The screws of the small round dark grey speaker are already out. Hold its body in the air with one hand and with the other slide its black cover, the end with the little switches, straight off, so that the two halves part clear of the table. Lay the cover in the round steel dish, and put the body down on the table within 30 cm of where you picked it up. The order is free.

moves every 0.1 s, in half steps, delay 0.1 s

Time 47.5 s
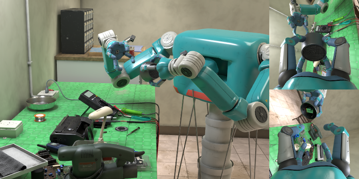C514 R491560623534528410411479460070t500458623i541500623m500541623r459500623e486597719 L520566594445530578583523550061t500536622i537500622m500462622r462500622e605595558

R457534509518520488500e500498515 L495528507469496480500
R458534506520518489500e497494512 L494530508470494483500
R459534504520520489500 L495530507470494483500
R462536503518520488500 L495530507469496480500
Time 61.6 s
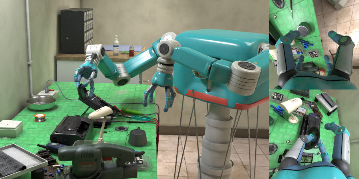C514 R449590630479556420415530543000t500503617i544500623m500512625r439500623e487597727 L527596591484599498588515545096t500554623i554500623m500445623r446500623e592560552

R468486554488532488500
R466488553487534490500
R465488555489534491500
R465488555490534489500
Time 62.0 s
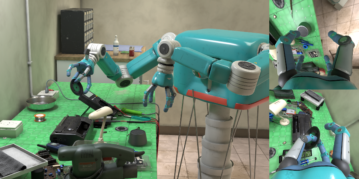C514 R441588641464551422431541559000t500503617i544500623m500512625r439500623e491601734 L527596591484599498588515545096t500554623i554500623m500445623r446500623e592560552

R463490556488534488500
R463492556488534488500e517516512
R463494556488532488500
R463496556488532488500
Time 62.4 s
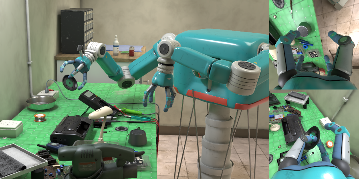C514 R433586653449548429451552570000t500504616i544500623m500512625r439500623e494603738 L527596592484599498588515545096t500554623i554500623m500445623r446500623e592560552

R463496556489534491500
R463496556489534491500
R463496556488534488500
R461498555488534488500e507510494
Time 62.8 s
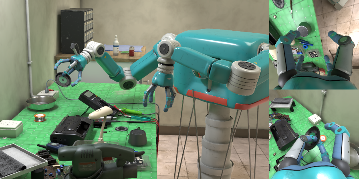C514 R424586665437547438474562574000t500504616i544500623m500512625r439500623e496605740 L527596592484599498588515545096t500554623i554500623m500445623r446500623e592560552

R461500555488534488500
R461502555488534488500
R461502555488534488500
R459504554488534488500
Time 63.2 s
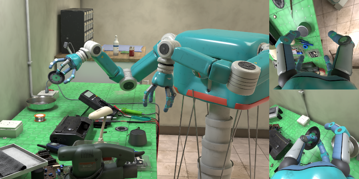C514 R415587677427548451499570572000t500503616i544500623m500512625r439500623e497606739 L527596592484599498588515545096t500554623i554500623m500445623r446500623e592560552

R460506552489532491500
R459508554489534491500e496502483
R460510552488534488500
R461512550488534488500
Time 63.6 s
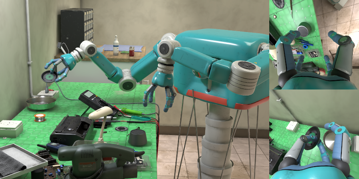C514 R406589689421551466522575563000t500504616i544500623m500512625r439500623e496606737 L527596592484599498588515545096t500554623i554500623m500445623r446500623e592560552

R461514549488534488500e487482510
R462518547488534488500e484472528
R460522546490532489500e483468530
R463528540489530491500e486470522
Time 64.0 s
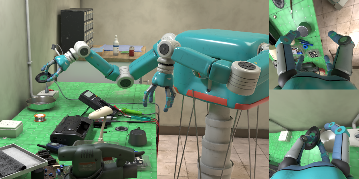C514 R397594700419556482543577548000t500504616i544500623m500513625r439500623e494603738 L527596592484599498588515545096t500554623i554500623m500445623r446500623e592560552

R465530535489530491500e487472516
R471534527491526492500e487476510
R477534518492522492500e488482503
R483530510493516495500e489484504
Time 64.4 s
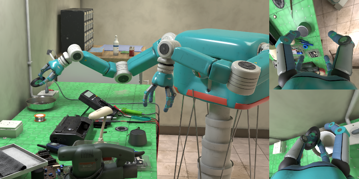C514 R389601707421561494556576532000t500503616i544500623m500512625r439500623e491597741 L527596592484599498588515545096t500554623i554500623m500445623r446500623e592560552

R489524504495512496500e493488506
R497512503e496492505
hold
R502498501
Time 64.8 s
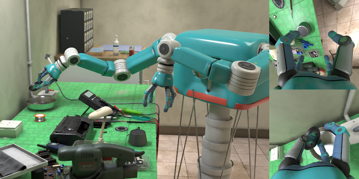C514 R387606708422563498560576526000t500504616i544500623m500512625r439500623e489594742 L527596592484599498588515545096t500554623i554500623m500445623r446500623e592560552

hold
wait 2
R500516500502498501500e503498508
R498536499505498502500e504494515
R497550501507498503500e503492519
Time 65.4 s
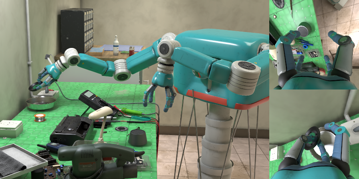C514 R387607707422563498560576527000t500504616i544500623m500513625r439500623e489594743 L527596591484599498588515545096t500554623i554500623m500445623r446500623e592560552

R497554503507496503500e503498512
R499554502506496501500
R499546502504498500500
R500536500
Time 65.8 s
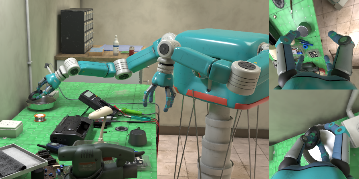C514 R386619708421561500558575532000t500504616i544500623m500512625r439500623e490594745 L527596592484599498588515545096t500554623i554500623m500445623r446500623e592560552

R502524501502500501500
R502514501
R501508503
hold
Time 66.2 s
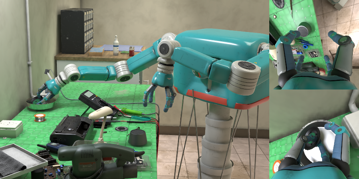C514 R386626708421561500558574533000t500504616i544500623m500513625r439500623e491596744 L527596592484599498588515545096t500554623i554500623m500445623r446500623e592560552

hold
hold
Rt500482511i492500500m500511500
Rt500474509m500510499
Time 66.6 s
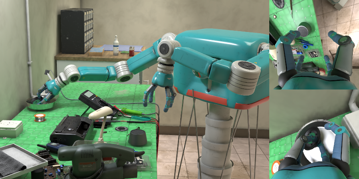C514 R386626708421561500558574533000t500504616i544500623m500513626r439500623e491596744 L527596592484599498588515545096t500554623i554500623m500445623r446500623e592560552

Rt500481504m500510499
Rt500481501i497500500m500511499
Rt500483502m500505500
Rt500488503m500501501
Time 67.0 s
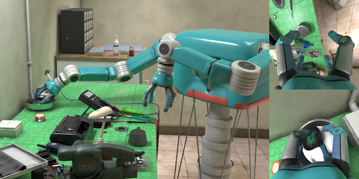C514 R386626708421561500558574533032t500479624i537500623m500525624r439500623e491596744 L527596591484599498588515545096t500554623i554500623m500445623r446500623e592560552

Rt500496501m500498501
hold
hold
Rt500501500
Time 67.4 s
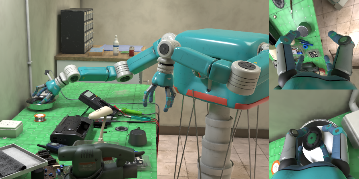C514 R386626708421561500558574533040t500471625i537500623m500524625r439500623e491596744 L527596592484599498588515545096t500554623i554500623m500445623r446500623e592560552

Rm500499500
hold
hold
R499498502500494496500
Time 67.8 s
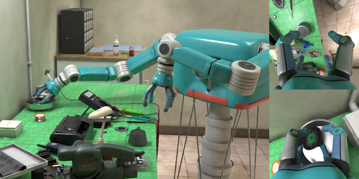C514 R386626708421561500558574533038t500472625i537500623m500524625r439500623e491596744 L527596592484599498588515545096t500554623i554500623m500445623r446500623e592560552

R499498502499490487500
R498498504500486480500
R496500505501484477500
R496500505500482474500
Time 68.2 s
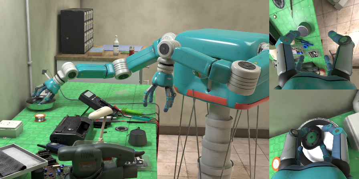C514 R386627708428569494563568538038t500472625i537500623m500524625r439500623e489593744 L527596591484599498588515545096t500554623i554500623m500445623r446500623e592560552

R498500505500482474500
R498498505500482476500
R496498505500482476500
R497500503501482477500
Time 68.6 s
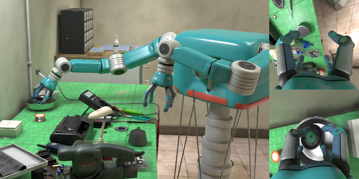C514 R385628709444581486569555547038t500472625i537500623m500524625r439500623e484586741 L527596592484599498588515545096t500554623i554500623m500445623r446500623e592560552

R498500504502484479500
R504500506505490483500
R507498509509498489500
R509498510512502492500
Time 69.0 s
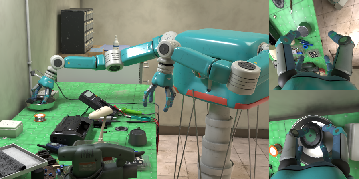C514 R385629710458589484571544555038t500472625i537500623m500524625r439500623e479580734 L527596591484599498588515545096t500554623i554500623m500445623r446500623e592560552

R508498512512502492500
R505496509509500493500
R505496509507500494500
Rt500501500
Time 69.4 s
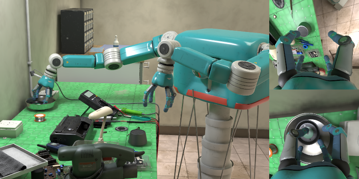C514 R387629712462592491574536558038t500472625i537500623m500524625r439500623e478577731 L527596591484599498588515545096t500554623i554500623m500445623r446500623e592560552

R503498503503502499500t500503499m500501499
R502498501t500503498m500501498
R501496498500500500500t500503498
Rt500502499
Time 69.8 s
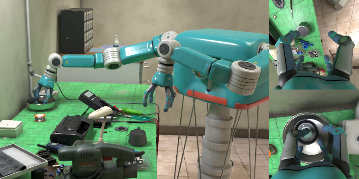C514 R387629712463593493574534558035t500475624i537500623m500524624r439500623e478577731 L527596591484599498588515545096t500554623i554500623m500445623r446500623e592560552

R502496501
R502488501
R501478503
R504462502
R505450502
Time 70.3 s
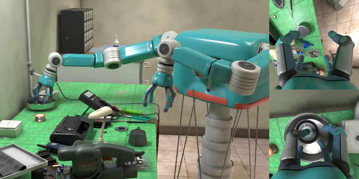C514 R387627712463593493574534558034t500476623i537500623m500524623r439500623e478576731 L527596591484599498588515545096t500554623i554500623m500445623r446500623e592560552

R508444501
R510448502
R508468501
R504486502
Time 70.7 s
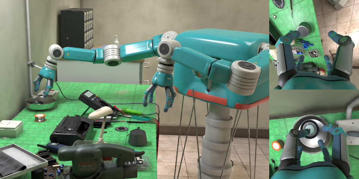C514 R388616712463593493574534558034t500476623i537500623m500524623r439500623e478573735 L527596591484599498588515545096t500554623i554500623m500445623r446500623e592560552

hold
hold
hold
R508474501t500488500i499500500m500511500r525500500
R519448502t500479500i508500500m500520500r517500500e506496522
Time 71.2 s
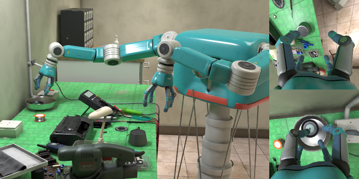C514 R388615713463593493574534557034t500476623i537500623m500524623r439500623e478573736 L527596592484599498588515545096t500554623i554500623m500445623r446500623e592560552

R533428504500500504500t500474500i515500500m500526500r505500500
R543422506
R544426504500500504500m500511499
R540438502499500506500t500497499
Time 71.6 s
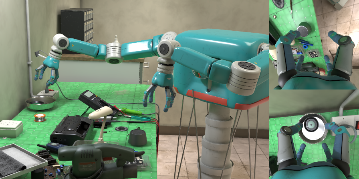C514 R394602713461592493574536558083t500451624i548500624m500547624r451500624e480571744 L527596592484599498588515545096t500554623i554500623m500445623r446500623e592560552

R534456502
R525468502500500504500
R514480502
hold
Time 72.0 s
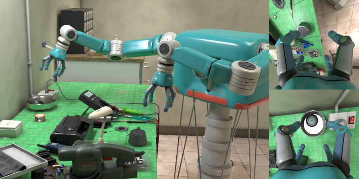C514 R401592713457590493572539557090t500448623i551500623m500551623r449500624e482569751 L527596592484599498588515545096t500554623i554500623m500445623r446500623e592560552

hold
hold
hold
hold
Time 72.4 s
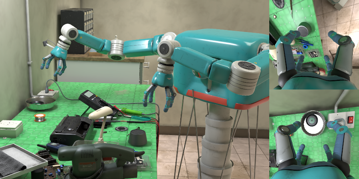C514 R402591713457590493572539557090t500448623i551500623m500552623r449500624e483569752 L527596592484599498588515545096t500554623i554500623m500445623r446500623e592560552

hold
hold
hold
hold
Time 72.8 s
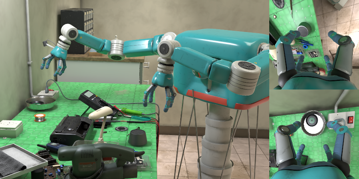C514 R402591713457590493572539557090t500448623i551500623m500552623r449500624e483569752 L527596592484599498588515545096t500554623i554500623m500445623r446500623e592560552

hold
hold
hold
hold
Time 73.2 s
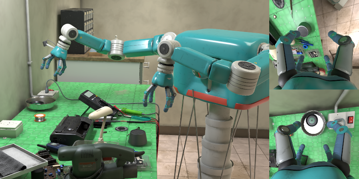C514 R402591713457590493572539557090t500448623i551500623m500552623r449500624e483569752 L527596592484599498588515545096t500554623i554500623m500445623r446500623e592560552

done
